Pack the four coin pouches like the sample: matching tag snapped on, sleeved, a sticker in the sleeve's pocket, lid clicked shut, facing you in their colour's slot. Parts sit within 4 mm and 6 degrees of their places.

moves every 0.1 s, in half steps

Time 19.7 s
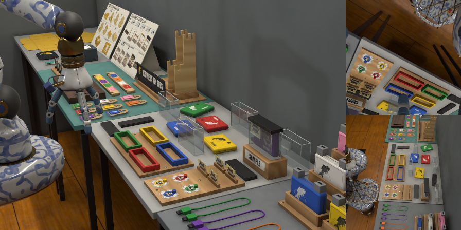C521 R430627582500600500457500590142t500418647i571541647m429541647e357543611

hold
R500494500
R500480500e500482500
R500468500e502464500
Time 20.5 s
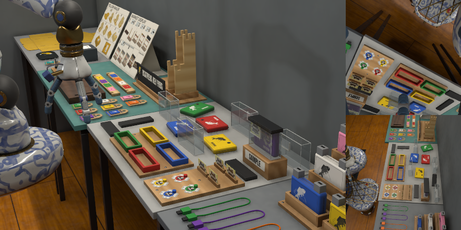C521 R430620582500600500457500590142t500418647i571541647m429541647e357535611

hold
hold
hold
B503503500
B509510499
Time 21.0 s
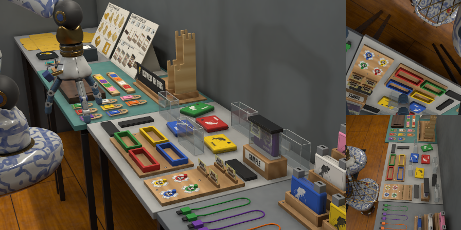C521 R430620582500600500457500590142t500418647i571541647m429541647e357536612

B518519497
B526527496
B532534496
B537540496
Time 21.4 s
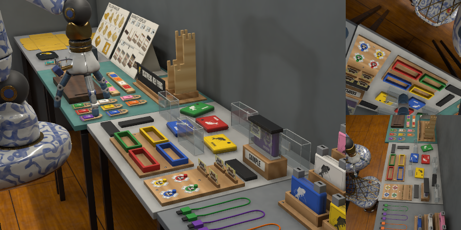C521 R434620596500600500458500591142t500418647i571541647m429541647e362536627

B541543495
B543545494
B542545494
B540543495
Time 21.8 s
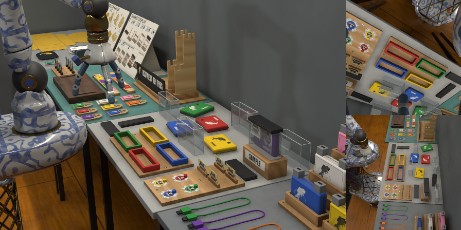C521 R443620621500600500459500591142t500418647i571541647m429541647e370536653

B537539495
B532534496
B525527497
B517518498
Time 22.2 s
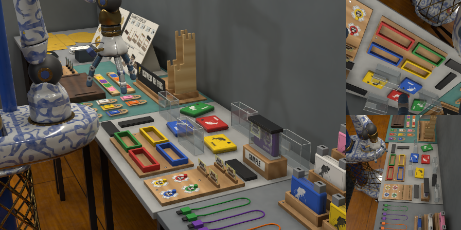C521 R449620640500600500460500592142t500418647i571541647m429541647e377536672

B509510499
hold
hold
hold
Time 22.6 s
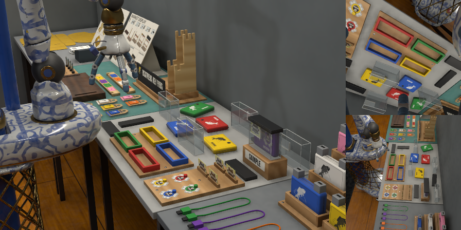C521 R450620643500600500460500592142t500418647i571541647m429541647e378536676

hold
hold
hold
R506488503500504500500t500503500i498499500m502499500
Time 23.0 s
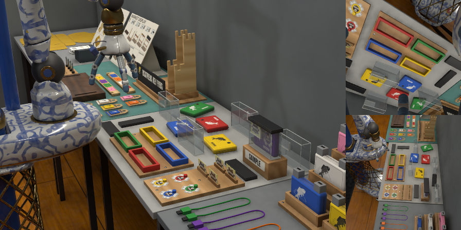C521 R450620643500600500460500592142t500418647i571541647m429541647e378536676

R516480511500512500500t500508500i493496500m507496500
R540498527500530500500t500512500i490494500m510494500
R564522542500546500500t500510500i491495500m509495500
R578544553500558500500t500508500i491495500m509495500
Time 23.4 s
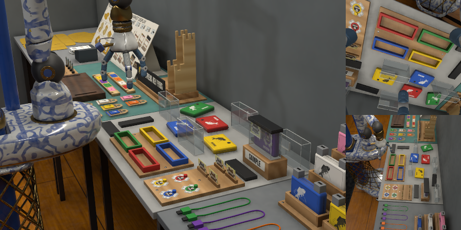C521 R458620648500600500481500598124t500430647i561535647m439535647e386535677

R585558560500566500500t500506500i491495500m509495500
R587564560500566500500t500505500i491495500m509495500
R587568560500566498500t500506500i491495500m509495500
R585572558501564496500t500507500i491495500m509495500
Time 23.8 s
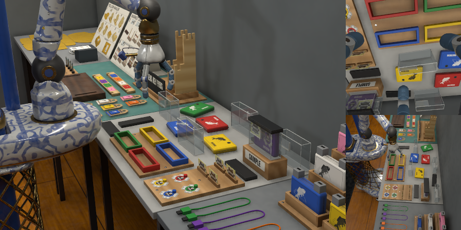C521 R477634662499600500531501595103t500438647i550529647m450529647e407537684

R585572558500564498500t500507500i491494500m509494500
R585574558500564498500t500508500i496498500m504498500
R582576555501562496500t500508500i496498500m504498500
R578576553500558498500t500508500i497498500m503498500
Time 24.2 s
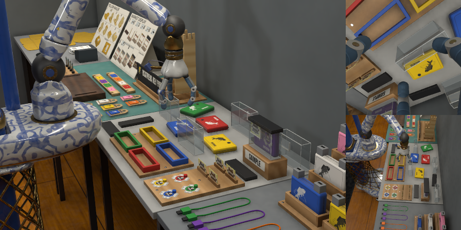C521 R496650675499600500572501569085t500447647i543525647m457525647e429546692

R571574547500554498500t500500499i494496499m506497499
R553562536501540496500t500518497i473484492m527484492
R533542522501524496500t500503500i499500500m501500500
R514522511500512498500i506504501m494504501
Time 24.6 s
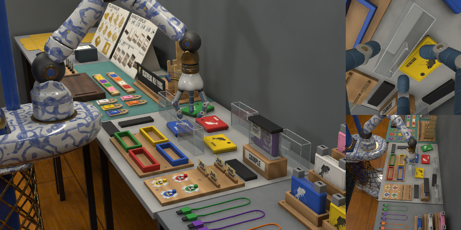C521 R508664683499600500590501544052t500460646i527515644m473516644e442557699

R506506503
Rt500498500
hold
R500502500m499500500e501502506
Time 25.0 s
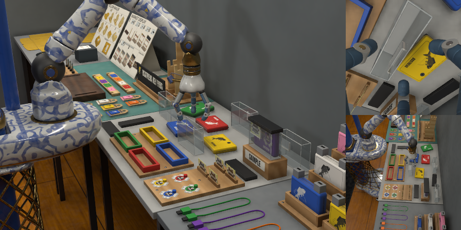C521 R508665683500600500590500543075t500454647i539523646m461523646e442558699

R501510496i501500500
R501518494500498500500
R501524494
R501528496
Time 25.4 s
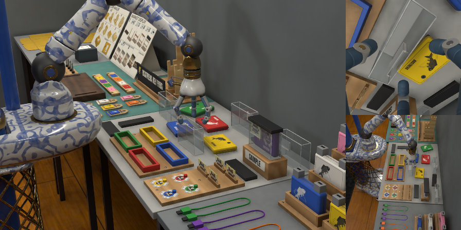C521 R509669682500600500590500543075t500454647i540523646m461523646e444559699

R500524498
R500516500
R500510500
R500506500
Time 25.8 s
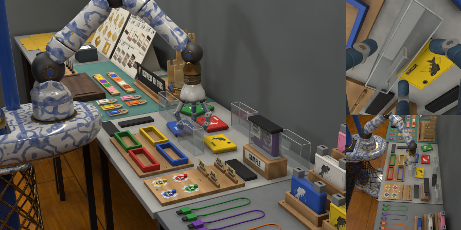C521 R509673682500600500590500543075t500454647i540523646m461523646e446561699

hold
R500500500
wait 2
R500500500t500506500i495497500m505497500
R500502500t500511500i490495500m510494500
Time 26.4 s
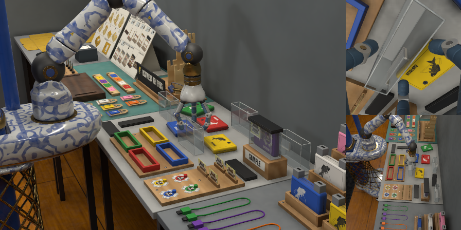C521 R509673682500600500590500543070t500457647i537521647m463522647e446561699

R498504500t500512500i490494500m510494500
hold
R498502500t500504499i495497499m505497499
R498498498t500507498i492495497m508495497
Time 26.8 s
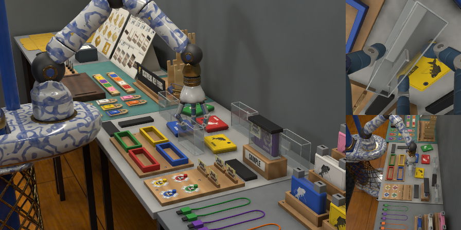C521 R508674682500600500590500543052t500466647i530517646m471517647e447562699

R500476498t500509497i490494496m510494496
R500454500i492494497m508494497
R498450500500508500500t500510497m506494498
R497458495500520500500i496494499m504494499
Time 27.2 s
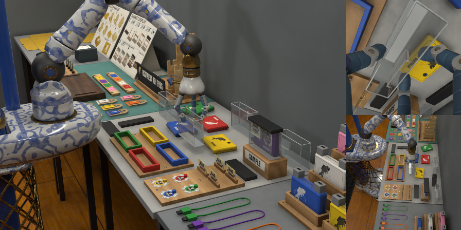C521 R508665682500600500592500539045t500467646i524516645m476516645e443558699

R492472488498538502500
R488482486497556504500i497493499m503493499
R486488485499566504500
R487490483499570504500e499506518
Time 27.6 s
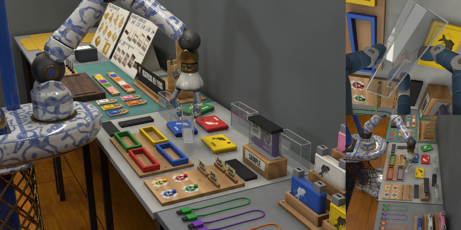C521 R506661678498600500600502496045t500467646i524516645m476516645e441557701

R485492481497570506500
R485494483495570505500
R485494481495572503500i498493498m502492498
R485494481495572503500
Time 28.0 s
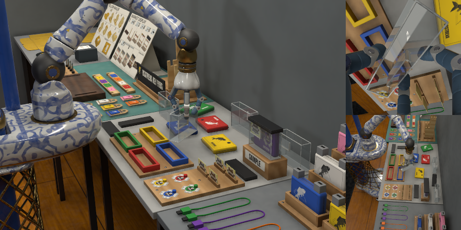C521 R502660674495600499583504444045t500466646i524515645m476515645e441558705

R487496481495570505500
R487498483493570505500i499492499
R485498481493570503500
R485496483493570503500e506514521
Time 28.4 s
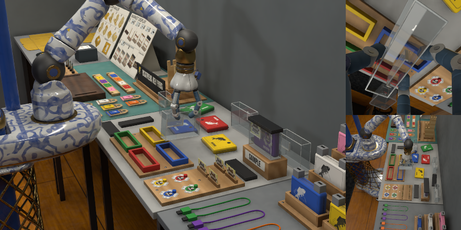C521 R499659670491600499541503409045t500466646i525515645m476515645e442560707

R487496481491570504500i499493499m501492499
R487498483491570504500
R485500483491570503500
R485500481491570503500
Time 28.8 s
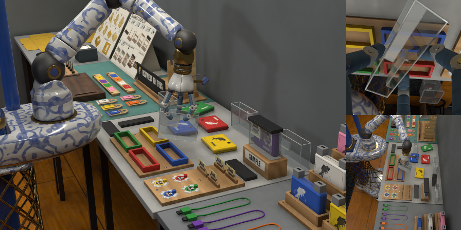C521 R496659666488599499488497401045t500466646i525515645m475514646e444563712

R485500483489570504500
R485500483489570504500
R485500481489570504500
R485502481489570502500e515528517
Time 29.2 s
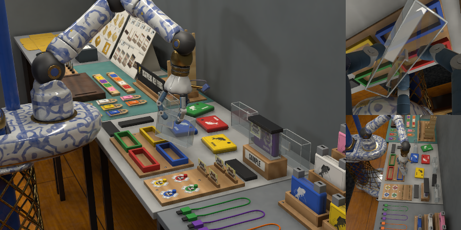C521 R493659663485599498444490418045t500466646i525515645m475514646e446567714

R487504483487568502500
R488506486487564504500
R490506488491550503500
R492506490494534501500
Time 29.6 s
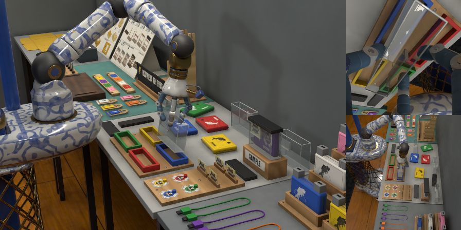C521 R490660659482598498412483456045t500466646i525515645m475514646e449573717

R495504495496518501500
hold
hold
hold
R500510498502498498500
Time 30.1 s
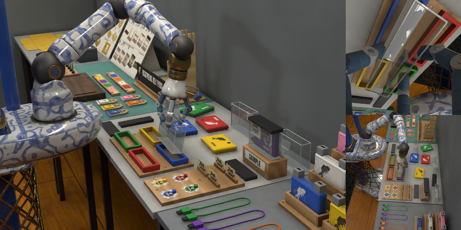C521 R489661659481598498410482461045t500466646i525515645m475514646e449574718

R501520496503500496500
R500520498502500498500
R502514500
R505508495
